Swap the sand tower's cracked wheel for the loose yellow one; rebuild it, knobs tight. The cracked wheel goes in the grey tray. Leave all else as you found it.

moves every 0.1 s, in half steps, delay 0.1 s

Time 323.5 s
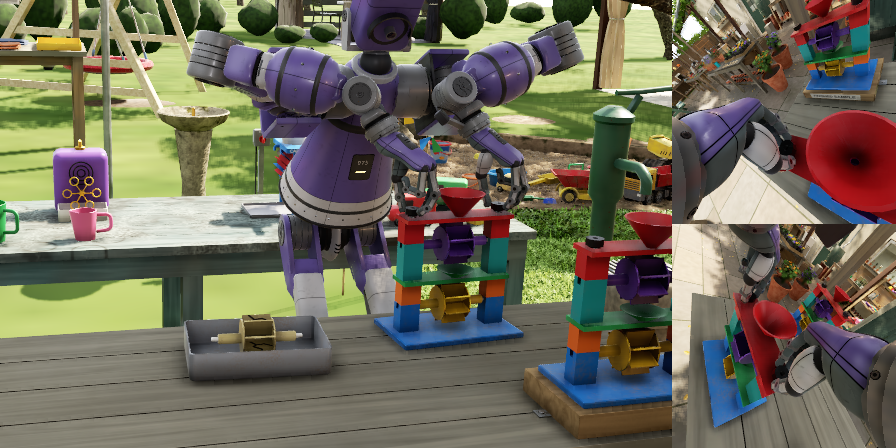C514 R543601681500600500592500461020t516529625i524563626m506565625r490540566e449541708 L585601697500600500406500535024t515471625i524432626m506431626r490460566e617532752

R500500500500512500500t500519494m500492497r500500497e506486503 L500500500500512500500t501487496i499508498m500508497r500500497
R500498500500530500500t500519494i498490497r500500497 L500500502500530500500t502482495i499510497m500509497
R500498500500544502500r500500497 L500500500500546500500t501486496i499508498m500507498r500500497
R500500500500560502500m500491497r500500497 L500500500500562500500t500490497i499506498m500505498r500500497e541500539
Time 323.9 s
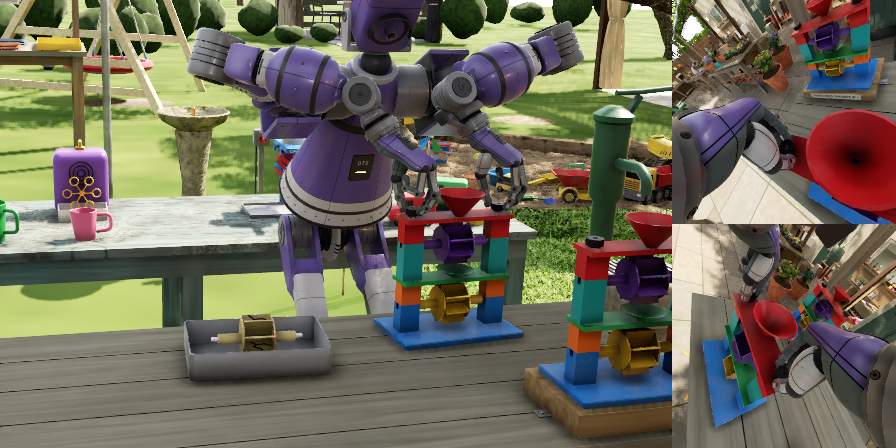C514 R543601681500600500586500450018t515530624i524562626m506565625r490540562e450537709 L585601697500600500411500546020t516469624i524434625m507434625r490460563e621533755

R500500500500572500500r500500497 L500500500500574500500r500500497
R500500500500580500500 L500500500500582500500t500489497m499505499r500500497
R500500500500588500500r500501498e562470491 L500500500500588500500t500488497i499507499r500499497e559520562
R500500500500592500500 L502500500500592500500t500486496i499508498m500506498
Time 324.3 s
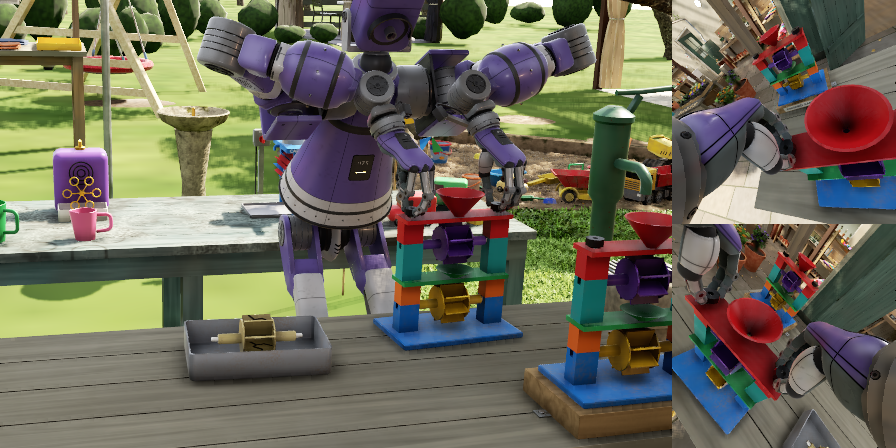C514 R543601681500600500550500414018t514530624i524561626m507565625r490540558e459532708 L585601697500600500448500585020t515470624i524434625m506434625r490459559e631535765

R500500500500592500500e584472493 L502500502500592500500t500489497i499506499m500505498r500499498
R500500500500588500500t504518495r499501498 L500500502500588500500t500488496i499507498m500506498r500499498
R500500502500580500500t503514496i499493498m499493498r500501499 L500500500500580502500t500490497i499506498m500505498e526520539
R500500502500566500500t501505499i500498499m500498499 L500500500500568502500t500497499i500502499m500502499r500500501
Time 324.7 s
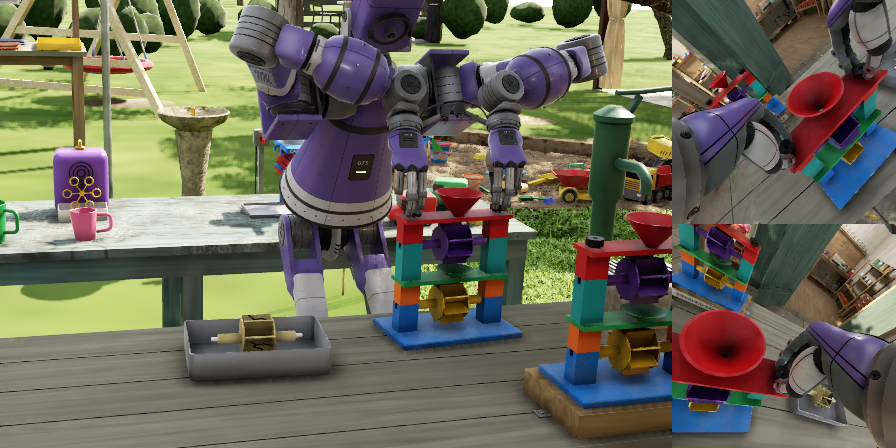C514 R543601681500600500489500401018t514530624i524561626m507565625r490542557e475528707 L585601698500600500508500600020t515469624i524434625m506434625r490458557e639540776

R502500502500554500500t499500500i500501500m500501500r501499501 L500498500500556500500t500501500i500499500m500499500
R502500502502538500500t500499500i500501500m500501500r500499501e538496502 L500498500500540500500i500498500
R500500500502522500500t500498500i499502500m500501500 L498500500498524500500t500501500i500498500m500498500
R500500500500504500500t501497500i499502500m500501500 L500500500498504500500t500502500i500497500m500497500
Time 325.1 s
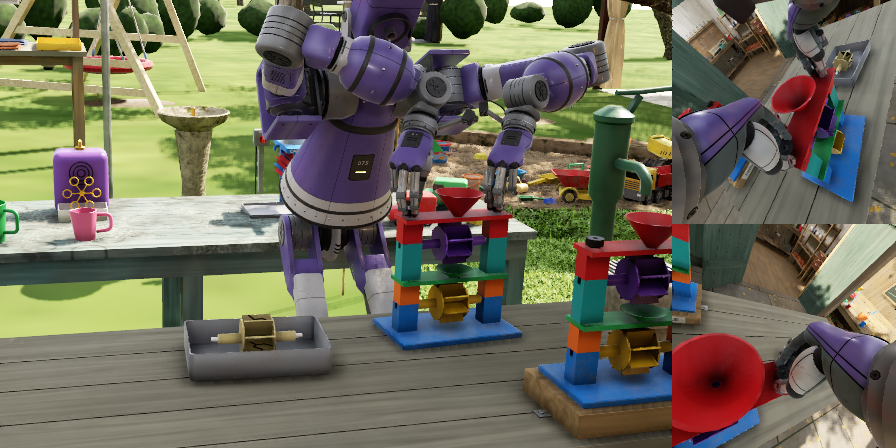C514 R543601681500600500456500410022t513528624i524563626m507568626r490541557e483528707 L585601697500600500543500590024t515472624i524433625m506433625r490458558e641543778

R500502502500488500500t500494500i500507500m500505500r500500502 L500500500500488500500t500506500i500495500m500494500r500501501
R498502502500470500500t501493500i500512499m500509499r500499505 L500500500502470500500t500508500i500495500r500501504
R498500500500456500500i500508500m500507500r500499506 L500502500502454500500m500496500r500501505e491480493
R498498500500440500500m500502500r500499505 L500500500500440500500r500501506
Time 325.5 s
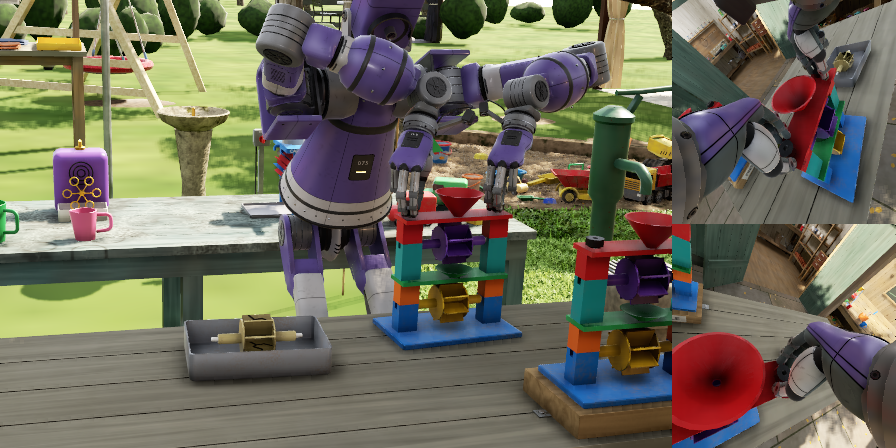C514 R543601681500600500467500405037t514522624i524573625m507574625r490540561e479528707 L585601697500600500531500595036t515478624i524427625m506427625r490459560e640541777

R500500500500428500500m500498500r500500504e433506504 L498500500500426500500
R500500500500420500500i500499500 L498500500500418500500e468472459
R500500498500412500500t500504500i500496500m500497500 L498500500500410500500t500497500i500502500m500503500r500500501
R498498498500412498500t500505500i500494500m500495500 L500498500500408500500t500496500i500504500m500505500e447468439
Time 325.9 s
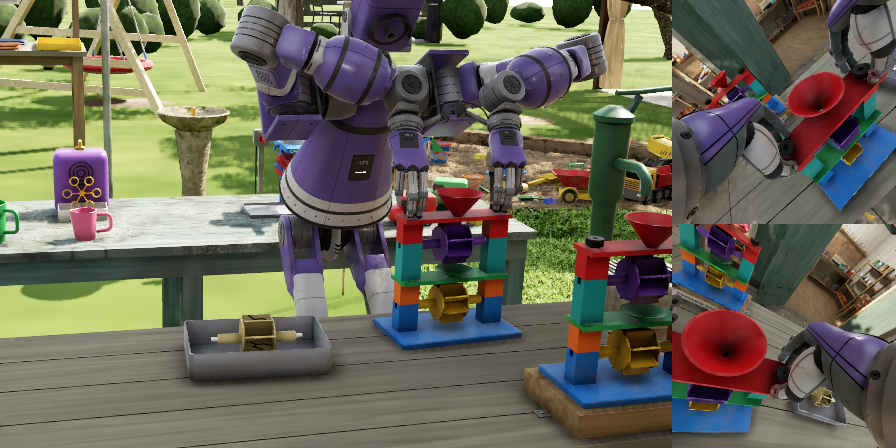C514 R543601681499600500519500402038t515520624i524574626m507574625r490540566e464530707 L585601697499600500479500598039t515480624i524426625m506426625r490460565e634536770

R498500500500410498500t500505500i500494500m500495500 L500500500500406500500t500496500i500504500
R500500500500414498500t500504500i500494500m500495500e442524511 L500500500500410498500t500496500i500504500m500505500
R500500500500422500500t500504500i500494500m500495500 L498502500502420498500i500504500m500505500
R500498498500432500500t500501500i500494500m500495500 L498502500502430500500t500497500i500504500m500505500e449492454
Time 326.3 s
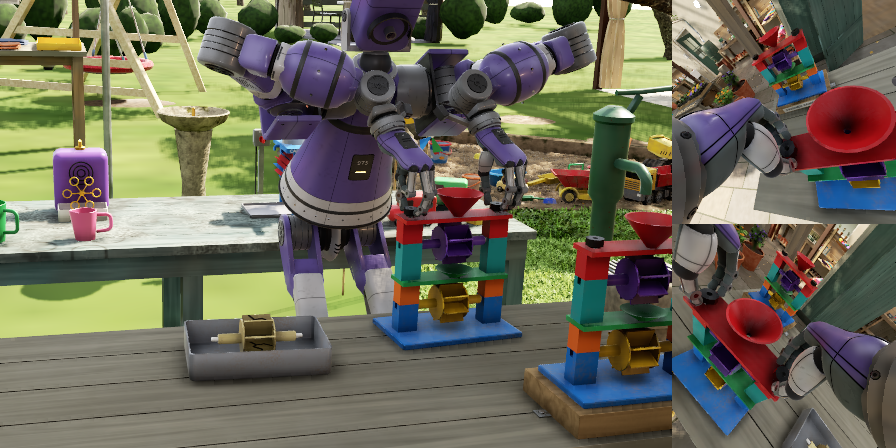C514 R543601681500600500573500431026t515526624i524566626m507568625r490540566e452535709 L585601697500600499425500566028t515475624i524431625m506432625r490460566e623532757

R501498496500446498500t500499500i500493500m500495500 L500500500502444500500t500497500i500504500m500505500
R500500498500460498500i500493500m499500500 L500500500500460500500i500504500m500505500
R500502500500476500500i500493500m500501500 L500500500500476500500t500501500i500505500m500505500
R500500500500494500500t500509498i499496498m500497499 L500500500500496500500t501497500i499501500m500502499
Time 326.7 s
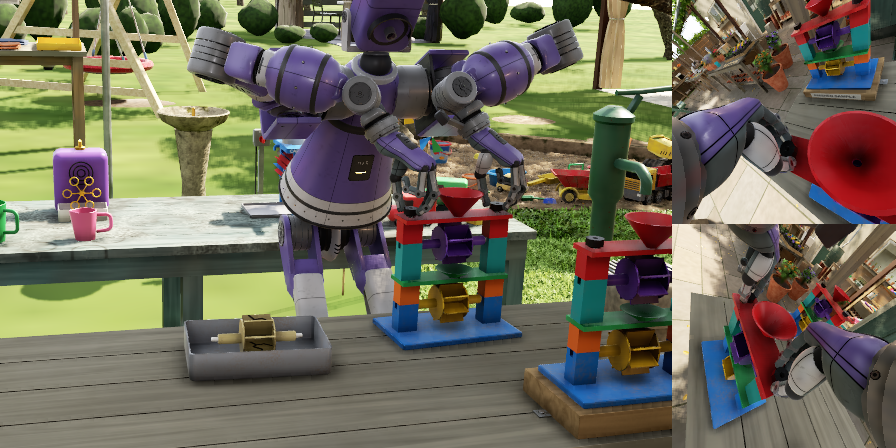C514 R543601681500600500592499461023t516524625i524560627m506564625r490540566e449540709 L585601697500600499406500535022t515474624i524436625m506437626r490460566e617532752

R498500500502512500500t501517496i498494497m500492497r500500497 L500502500502512500500t502489497i499503498m500504497r500499498
R498500500502530500500t501522494i498492496m499490496e507476505 L498502502500532500500t502481495i499506498m500507496r500500497
R500500500500544502500t502520494r500500497 L500500500500546500500t502482495i499508498r500500497
R502500500500560502500t501513497i499493497m500494498r500500497e517488497 L502500500500560500500i499509498m500508497r500500497e539498536
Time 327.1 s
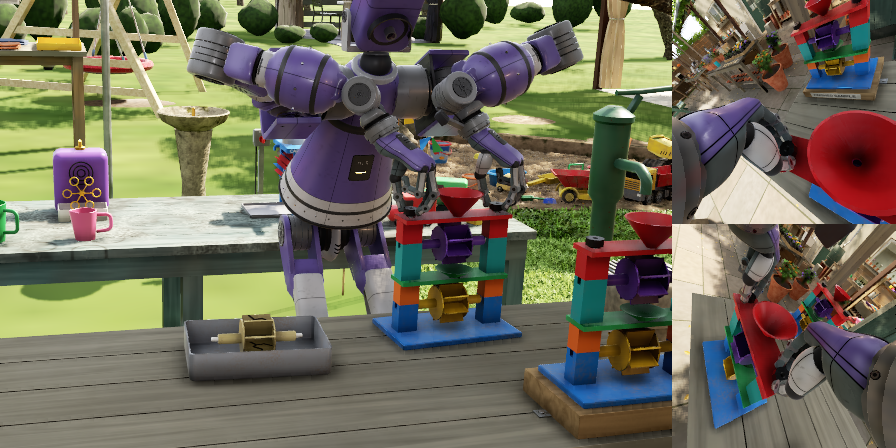C514 R543601681500600500587500450019t515527624i524559626m506563625r490540563e451536709 L585601698500600500412500547019t516471624i524436625m506438625r490460563e620532755

R502500500500572500500r500500497 L500500500500574500500r500500497
R500500500500582500500t502514496i498492497m500493497r500500497 L500500500500584500500r500500497
R502500502500588500500t502517495m499492497r500501497 L500500500500590500500i498509497r500500497e559518564
R502500502500590500500t503519495i498491497m499491497 L500500500500590500500
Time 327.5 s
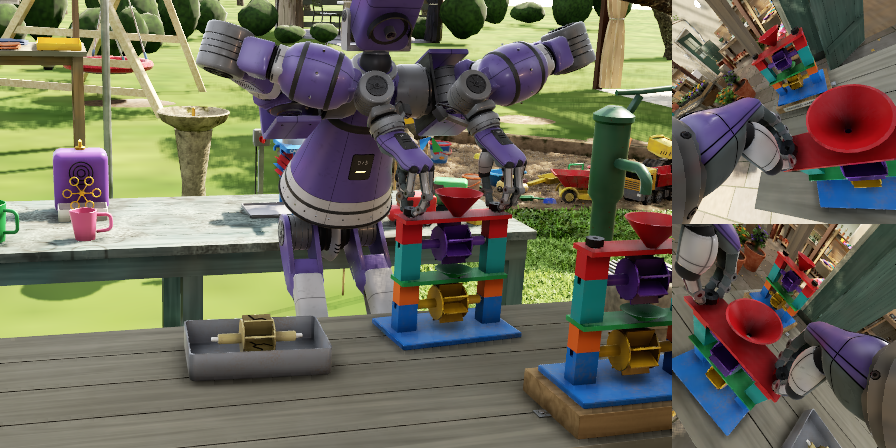C514 R543601681500600501550501414019t515527624i524559625m506563625r490540559e458534707 L585601697500600500448500585019t516471624i524436625m506438625r490460560e631534766

R502500502500592500500r500501498e584474491 L500500502500592500500t500484495r500499498
R502500502500586502500t503518495r500501498 L500500502500586502500
R502500502500578502500m500491496 L500500502500580502500
R502500502500566500500 L500500500500568500500r500499499
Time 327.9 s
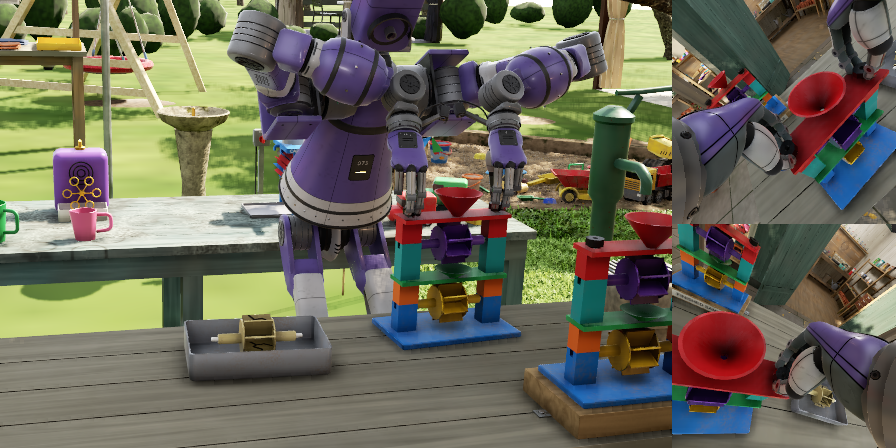C514 R543601681500600500490500400018t514528624i524559625m506563625r490542557e474530706 L585601698500600500508500600019t516471624i523436625m506439625r490459557e639540776

R502500502500556500500t502513496i499493497m500493497r500501499e557494501 L500498498498556500500t500488497i499507498m500506498e510512514
R502500502500540500500t501505499i500498499m500497499r500501500 L500498500498540500500t500496499i500502499m500502499
R502500502502526502500t500499500i500501500m500500501r500500501 L500498500498526500500t500501500i500499500m500499500r500501501
R502500502502512500500t500499500i500501500m500501500r500499501 L498500500500512500500i500499500m500498500
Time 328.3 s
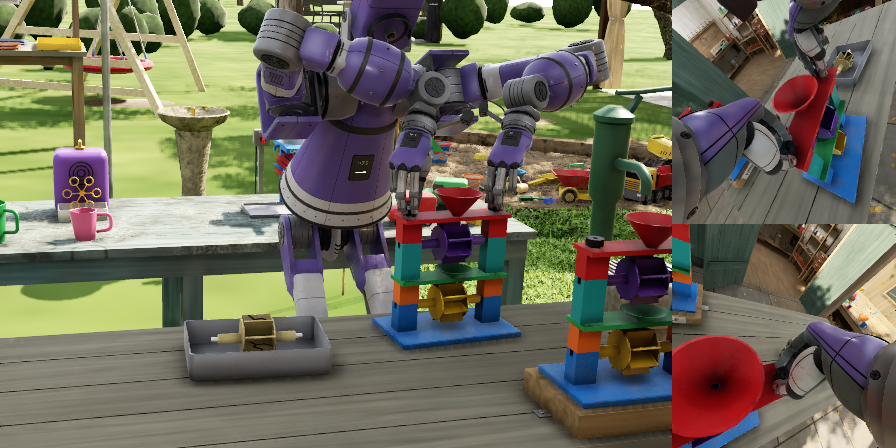C514 R543601681500600499456499410020t514527624i524560625m506564625r490543556e482530706 L585601697500600500543500590020t516472624i524435625m506438625r490458557e641542778

R502500502502504500500t501498500i499502500m500501500 Lt500501500i500498500m500498500
Rt501498500i500502500m500502499 Lt500501500i500497500m500497500
Rt501495500i500507500m500505500r500499501 L500500500500500500500t500505500i500494500m500493500r500500501
Rt500493500i500514500m500509500r500499505 Lt499508500i500493500m500491500r500501504
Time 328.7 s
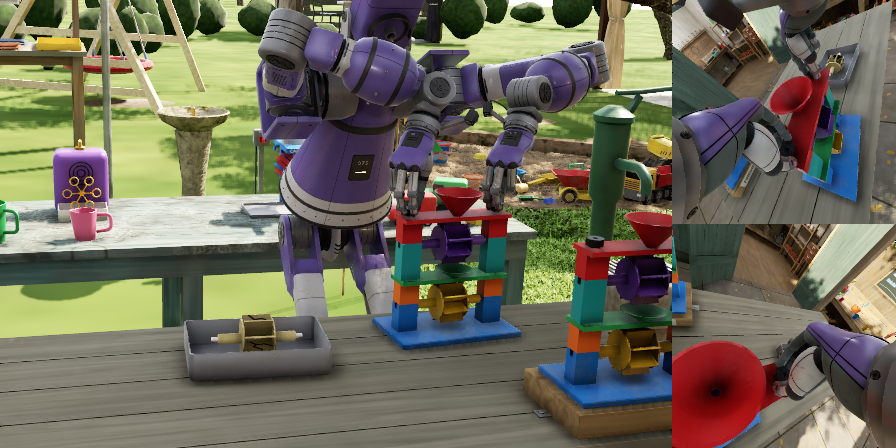C514 R543601681500600500453500412025t514525624i524563625m506567625r490542557e483530706 L585601697500600500545500589026t516475624i524432625m506435625r490459558e641542778

Rt500495500i500511500m500507500r500499505 Lt499506500r500501506
R500500500500498500500t500498500i500505500m500503500r500499506 Lt499502500m500496500r500501506
R498500502500492500500r500500504 L500500502500492500500r500500504
R498502502500482500500r500500503 L500500502500482500500
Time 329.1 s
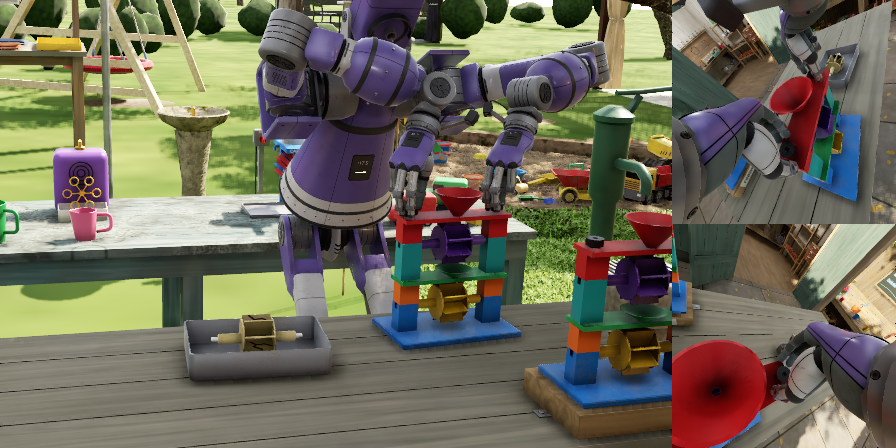C514 R543601681500600500454500411040t514519624i524574625m506574626r490540563e482530706 L585601697500600500545500589039t515481624i524426625m507427625r490460564e641542778

R498500502500468500500r500500502 L498500502500468500500r500500501
R498500500500454500500 L498500502500452500500e489476492
R500500500500440500500 L498500500502438500500
R500500500500428500500e432502506 L500500500502426500500
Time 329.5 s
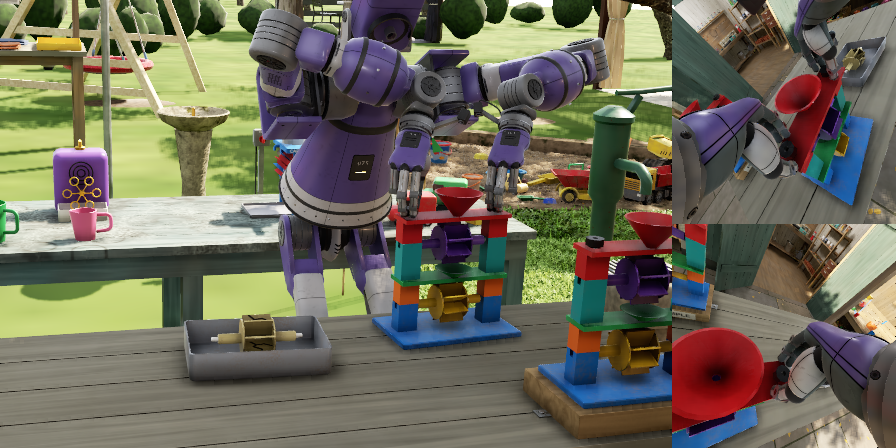C514 R543601681500600500478500402039t514520624i524574625m506574626r490540566e474530706 L584601698500600500520500598039t515480624i524426625m507426625r490460565e639538776

R500500500500416500500 L498500500500414500500
R498498500500412498500t501503500i500496500m500496500 L498498500500408500500t500497500i500503500m500503500
R498500500500410498500t501505500i500495500m500494500e417526511 L498500498500406500500t500495500i500504500m500505500e443470434
R498500498500412500500i500495500m500494500 L500502500500408500500i500504500
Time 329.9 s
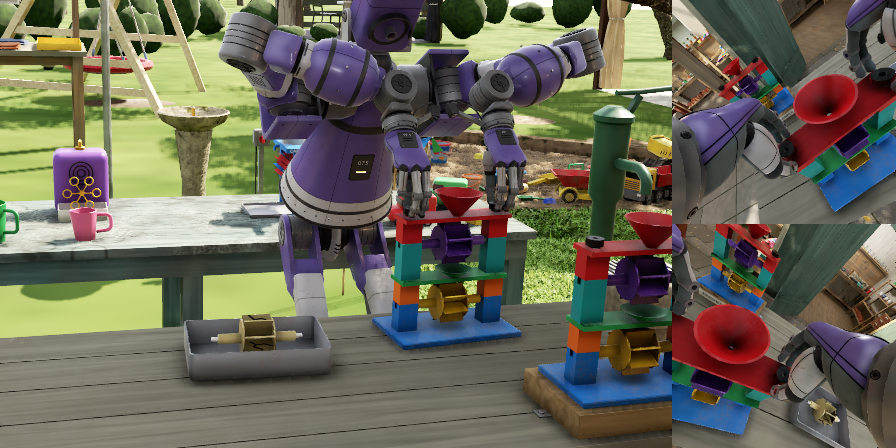C514 R543601681500600500537500407036t515521624i524572626m506572626r490540566e458534707 L584601698499600500460500592036t515479624i524428625m507428625r490460566e631533766

R500500500500416500500t500504500i500495500m500494500 L500500500500412498500t500496500i500504500m500505500
R500500500502424498500t500504500i500495500m500494500 L500500500502420498500t500496500i500504500m500505500e444488447
R500500498500434498500t500504500i500494500m500494500 L500500500502432500500i500504500m500505500
R500500498500446498500t500499500i500494500m500494500 L500500500500444500500t500496500i500504500m500505500
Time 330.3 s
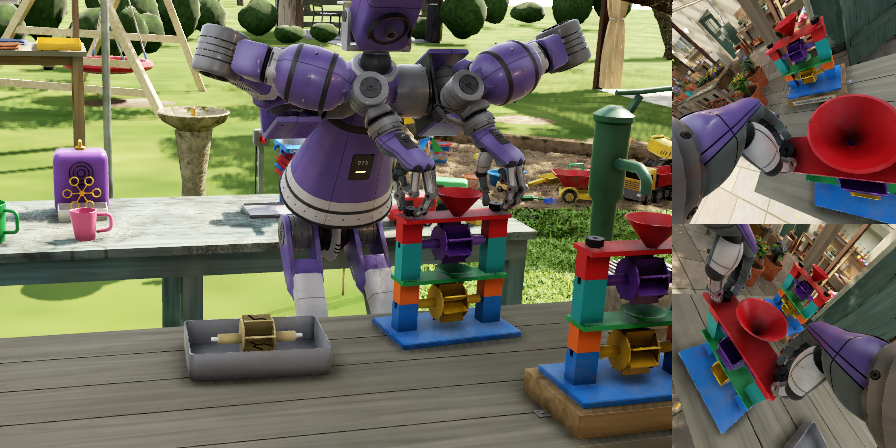C514 R543601682500600500582501442024t515525624i524565626m506564626r490540566e450539709 L584601698500600500415500553025t515474624i524433625m506434625r490460566e619531755

R500500498500462500500i500494500m500500499 L500502500500462500500t500501500i500504500m500505500
R500500500500478500500i500494500e498504500 L500502500500478500500i500504500m499500500
R500500500500496500500t500506499i499498499m500496499 L498500500500498500500i500505500m500499500
R498500500500514500500t500511498i499496498m500493498r500500498 L498500500500514500500t502497500i500499500m500501500
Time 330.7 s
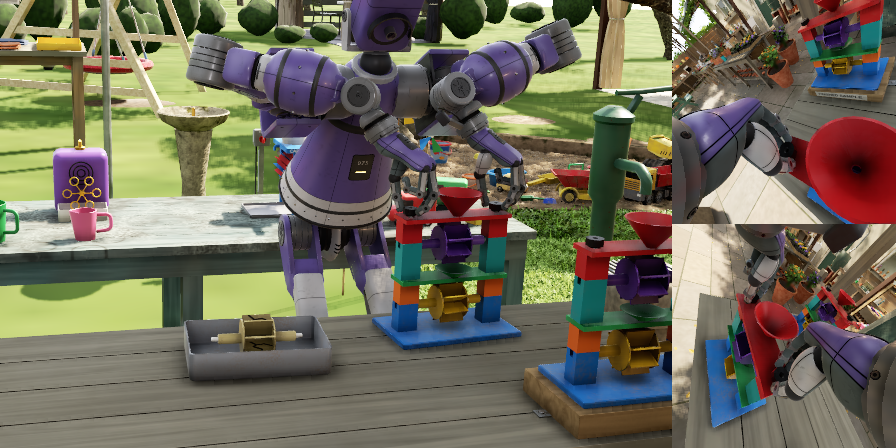C514 R543601681500600500593500463023t516524624i524560626m506563625r490540566e449541709 L585601698500600500405500531023t514475624i524437625m506437625r490460566e616531752

R498502500500532500500r500500497 L500500500500532500500t502490498i499503499m500506498r500500499e517492519
R500500500500546502500t500511498i499495498m500494498 L500500500500548500500t502483496i499507498m500509497r500500497
R500500502500560502500t501512497i499494498m500493497r500500497 L500500500500564500500t501486497i499507498m500507498
R500500502500572500500t502514497m500492497r500500497 L500500500500574500500t500488497m500506498r500500497
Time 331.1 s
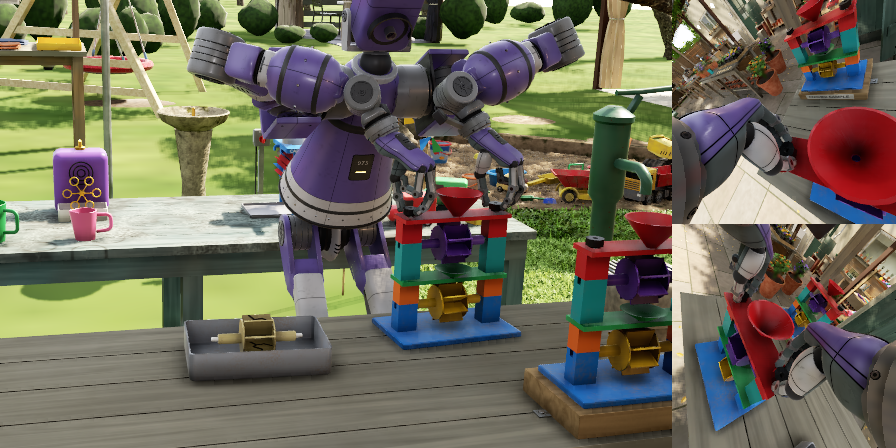C514 R543601681499600500581501441020t515526624i524560625m506562626r490540563e451537709 L584601698500600500416500555020t516472624i524437626m506438625r490460564e622531757

R500500502500582500500t502515496i499493497m500491496e548470493 L500500500500584500500r500500497e558514558
R502500500500588500500t503517495i498492497m499490496r500500497 L500500500500590500500t499488497
R502500500500592500500t503519495m499489496e578470490 L500500502500594500500r500500497
R502500502500588500500r500501497 L500500502500592500500t499487496
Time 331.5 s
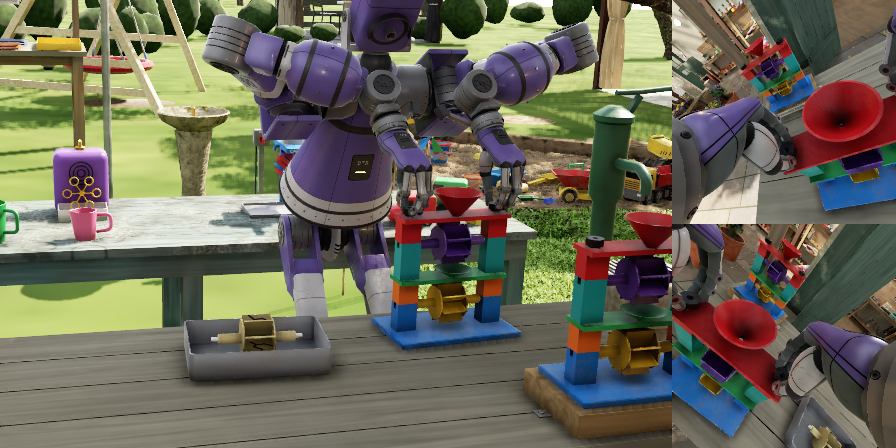C514 R542601681500600500536500407019t514526624i524559625m506562625r490540559e462531707 L584601698500600500462500593020t515472624i524437625m507438625r490460560e634535769

R502500502500586500500 L500500502500588500500t500485496i499508498m499507497r500499497e539526551
R504500503500576500500t502513497i499494499m500492497 L502500500500578502500t500489497i499506498m500506497r500499499
R504500503500566502500t501504499i500498499m500498499r500499501e569490499 L502500500500568502500t500497499i500502499m500502499r500500501
R504500503500554502500t500499500i500500499m500501500 L500500500500554500500t500501500i500499500m500499500
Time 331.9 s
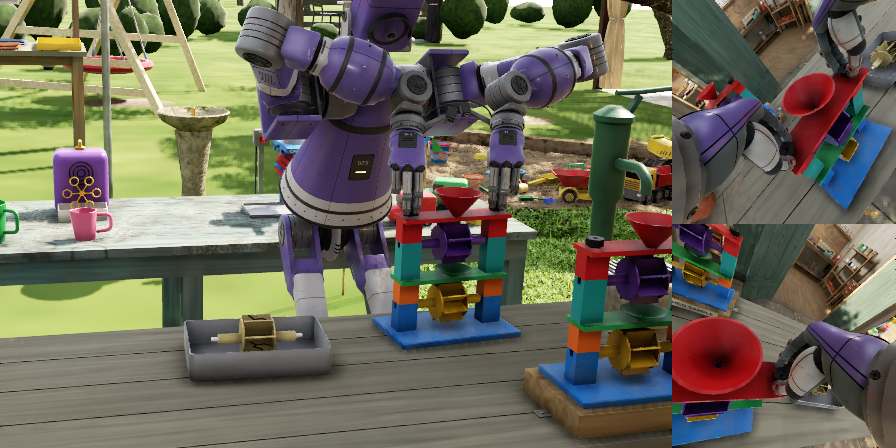C514 R542601681500600500479500402019t514526624i524560625m506562626r490541557e477529706 L584601698500600500521500598020t515473624i524437625m506438625r490459558e640540777

R502500502500538500500t500498500i500501500 L500498500498540500500t500501500i500498500m500498500e503506505
R502502502502522500500t501498500i500502500m500501500 L500500500498524500500t500502500i500498500m500498500
R500502502502504500500t501498500i500502500m500501499 L500500500500504500500t500502500i500497500m500497500
R500502502502488500500t501495500i500509500m500508499r500500502 L500502500502486500500t500506500i500493500m500492500r500500502
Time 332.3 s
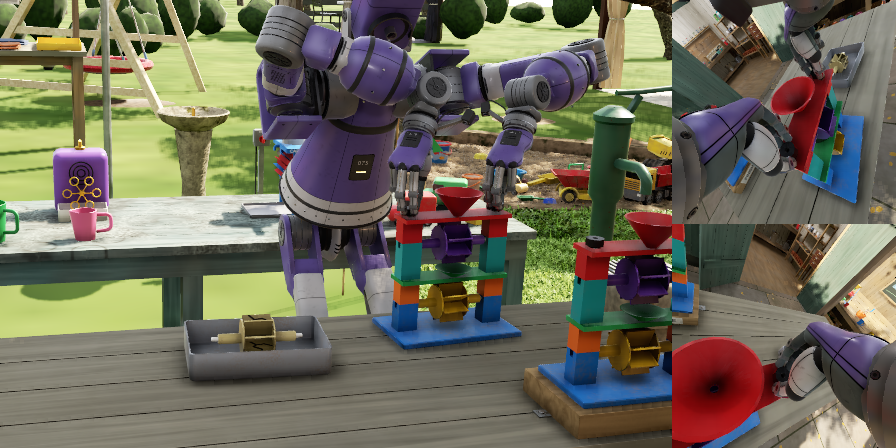C514 R543601681500600500456500410024t514524624i524562625m506565626r490540558e482529706 L584601698500600499544501590025t515475624i524435625m506436625r490460559e641541778

R500500500500468500500t500494500i500513500m500511499r500500505 L500500500500468500500t500506500i500492500m500490500r500500504
R500500500500452500500t500497500r500500505 L498500502500452500500t500504500r500500505
R500500500500438500500i500504500m500503500r500500505e443500503 L498500500500436500500t500501500m500497500r500500504
R498500500500430500500 L500500500500426500500r500500503
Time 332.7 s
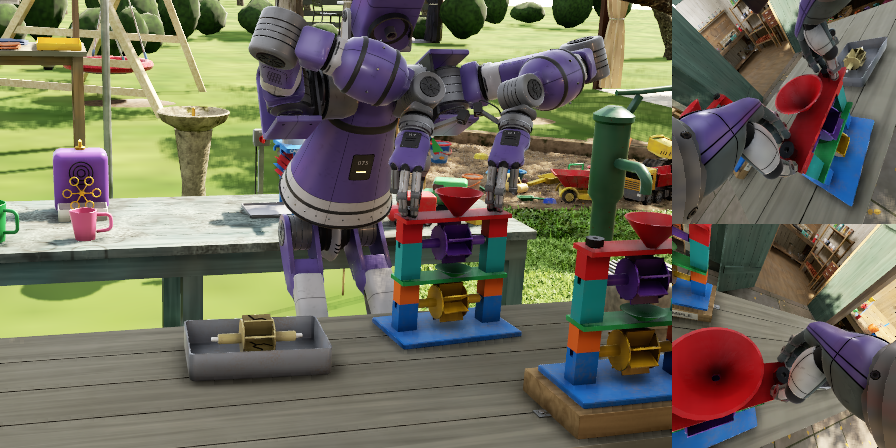C514 R543601681500600500480500402041t514519624i524574625m506575625r490540563e474529706 L584601698500600500519500598039t515481624i524427625m506426625r490460564e639538776

R498500500500420500500 L500500500500416500500e462468456
R500500500500412500500t501505500i500498500m500498500r500500501 L498500500500408500500t500495500i500503500m500504500
R498500500500412498500t501506500i500496500m500495500e421522512 L498498498500408500500i500505500m500505500
R498500500500410498500i500496500 L500500498502406500500t500495500i500505500m500505500
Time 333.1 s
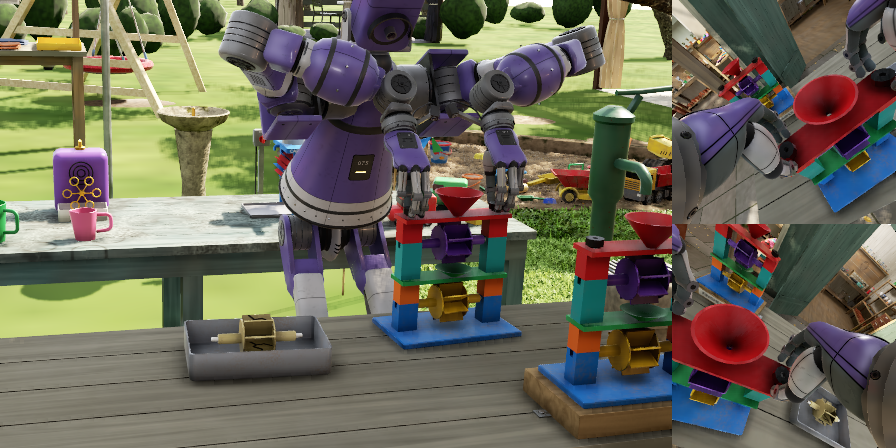C514 R543601681499600500538500407036t515522624i524573625m506573625r490540566e458533708 L584601698499600500460500592035t515478624i524428625m506428625r490460566e630533766

R500500500500416500500t500504500i500496500m500496500 L500500500502412500500t500496500i500505500m500505500e435480437
R500500498502424500500t500504500i500496500m500496500 L498502500502420498500t500496500i500505500m500505500
R500500498502434498500t499499500i500496500m500496500 L500500500500430498500t500496500i500505500m500505500
R500500498500448498500t499498500i500496500m500496500 L500502500500444500500t500501500i500505500m500505500
